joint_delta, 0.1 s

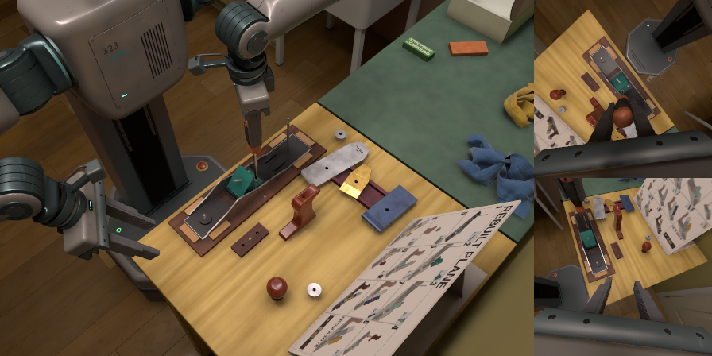R joints 112 72 -94 134 -74 67 2, 469 -246 194, 25 44 -86, 87 -49 0, 51. L joints 114 24 -90 121 -66 88 -24, 436 46 209, 0 1 -100, -87 50 1, 35. Torso joints 641. Base. Camera 906 -346 959, -41 37 -83, 70 71 -3

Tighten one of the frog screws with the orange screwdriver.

L538499455498520460809466 B500500500
